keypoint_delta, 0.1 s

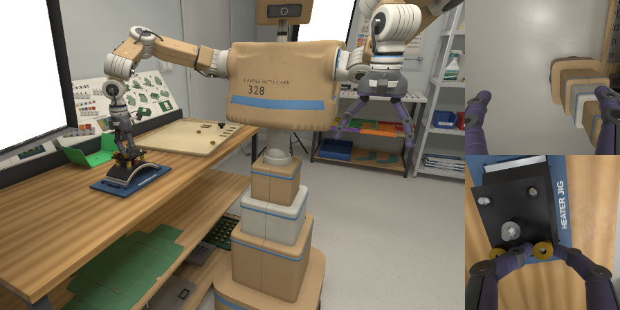R -393 361 905, 0 100 0, 79 0 -61, 20, tips 0 -18 145, 0 19 146. L 316 200 580, 0 100 0, -90 0 44, 126, tips 0 75 146, 0 -74 147. Base. Camera 485, -1 38 93, 100 2 0

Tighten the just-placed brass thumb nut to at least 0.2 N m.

R499501498489499485513499517t500498500i500502500 L500500500 B500500500
